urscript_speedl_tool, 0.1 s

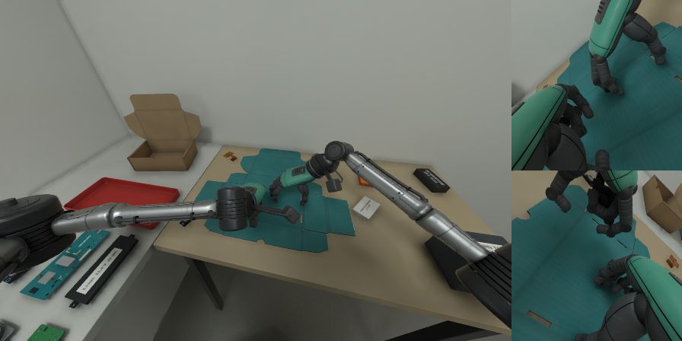R 100 433 373, 0 100 2, -98 0 21, 72, tips 15 4 124, 20 89 125, 5 94 125, -12 90 122, -28 92 108. L -4 410 315, 3 99 16, -20 16 -97, 28, tips 16 -17 107, 16 -77 108, 6 -44 74, -10 -41 66, -22 -39 60. Base. Head 7 29. Camera 450, -1 63 78, 100 2 0

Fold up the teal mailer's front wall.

speedl(in_tool([0.000, 0.000, 0.000, 0.00, 0.00, 0.00]), a=5) # right
rq_move(60) # right
set_thumb([0.000, 0.000, 0.000]) # right
set_index([0.000, 0.000, 0.000]) # right
set_middle([-0.008, -0.017, -0.001]) # right
set_ring([0.000, 0.000, 0.000]) # right
set_little([0.000, 0.000, 0.000]) # right
speedl(in_tool([0.003, -0.004, 0.003, 0.00, 0.00, 0.00]), a=5) # left
rq_move(181) # left
set_thumb([0.000, 0.000, 0.000]) # left
set_index([0.000, 0.000, 0.000]) # left
set_middle([0.000, 0.000, 0.000]) # left
set_ring([0.000, 0.000, 0.000]) # left
set_little([0.000, 0.000, 0.000]) # left
set_base([0.000, 0.000, 0.00])
set_head([0.00, 0.00])
